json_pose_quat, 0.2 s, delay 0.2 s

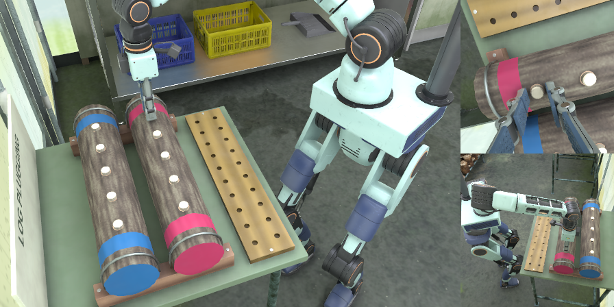R 432 -366 160, 0 -1 -100, 40 92 0, 29. Base. Camera 893 420 887, -49 -51 -71, -72 69 0
{"arm": {"position": [0.432, -0.366, 0.160], "rotation": [0.002, 0.205, 0.979, -0.003], "gripper": 0.029}, "base": [0.000, 0.000, 0.000]}

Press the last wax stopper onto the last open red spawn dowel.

{"arm": {"position": [0.431, -0.365, 0.188], "gripper": 0.032}}
